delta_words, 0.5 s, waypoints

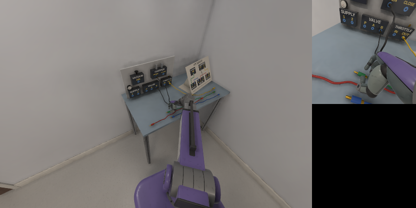R 125 744 637, -33 91 -25, -38 12 92, 6, tips 17 30 104, 18 66 105, 6 36 87, -9 32 78, -19 32 70. Base. Camera 775, 0 72 70, 100 0 0

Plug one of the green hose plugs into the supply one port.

R left 6 down 38 away 4 tipnear 2 ccw 1 tipright 2 close 1t499499500i500499501m500500500r500500499l501500500 B500500500
